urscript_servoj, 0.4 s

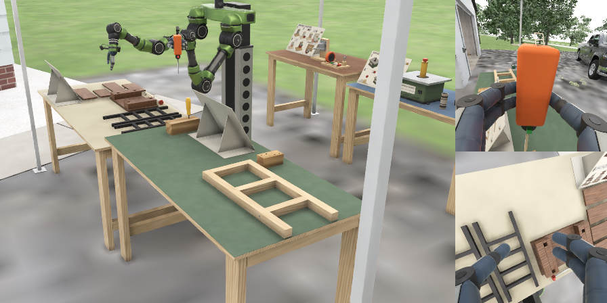R joints -8 73 50 19 -105 116, 795 -138 1089, 9 -32 -94, -25 -92 29, 60, tips 0 -39 146, 12 38 146, -12 38 146. L joints 13 41 127 -12 -84 97, 617 473 1285, 43 90 -12, 90 -43 0, 35, tips 0 28 145, 12 -24 145, -12 -24 145. Torso joints 500. Base. Camera 1949 3007 1815, -51 -77 -38, -83 55 0
servoj([-0.1351, 1.2721, 0.8756, 0.3252, -1.8334, 2.0220]) # right
rq_move(135) # right
set_thumb([0.000, -0.039, 0.146]) # right
set_index([0.012, 0.038, 0.146]) # right
set_middle([-0.012, 0.038, 0.146]) # right
servoj([0.2237, 0.7185, 2.2202, -0.2008, -1.4577, 1.6904]) # left
rq_move(184) # left
set_thumb([0.000, 0.028, 0.145]) # left
set_index([0.012, -0.024, 0.145]) # left
set_middle([-0.012, -0.024, 0.145]) # left
set_torso([0.500])
set_base([0.000, 0.000, 0.0000])

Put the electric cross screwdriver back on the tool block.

servoj([-0.1354, 1.2716, 0.8767, 0.3245, -1.8342, 2.0221]) # right
rq_move(134) # right
rq_move(214) # left
set_thumb([0.000, -0.007, 0.131]) # left
set_index([0.012, 0.006, 0.132]) # left
set_middle([-0.012, 0.005, 0.132]) # left
set_base([0.000, 0.001, 0.0003])
